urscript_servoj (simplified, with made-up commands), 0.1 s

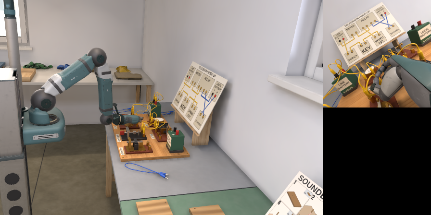R joints -11 48 129 -74 80, 602 144 86, 62 73 -28, 76 -65 0, 0, tips 18 37 106, 19 53 108, 7 44 67. Torso joints 649. Base. Camera 38 -1443 755, 39 86 -33, 92 -39 7
servoj([-0.1962, 0.8306, 2.2593, -1.2903, 1.3927])
rq_move(255)
set_thumb([0.018, 0.037, 0.106])
set_index([0.019, 0.053, 0.108])
set_middle([0.007, 0.044, 0.067])
set_torso([0.649])
set_base([0.000, 0.000, 0.0000])

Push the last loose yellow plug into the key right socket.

servoj([-0.1964, 0.8549, 2.2473, -1.2979, 1.3927])
rq_move(254)
set_thumb([0.019, 0.042, 0.104])
set_index([0.020, 0.048, 0.106])
set_middle([0.006, 0.044, 0.069])
